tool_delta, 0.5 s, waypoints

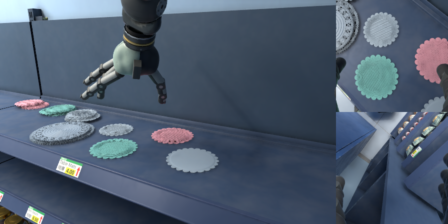R 153 25 88, 0 100 0, -26 0 97, 126, tips 0 -75 145, 23 74 147, 0 74 147, -23 74 147. L -85 137 583, -20 83 52, 98 13 17, 124, tips 0 72 145, 23 -102 129, 0 -70 147, -23 -102 129. Camera 1406, 0 29 96, 100 1 0

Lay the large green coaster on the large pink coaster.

R499501500 L445454532519513451500t500500500i500500500m500500500r500500500
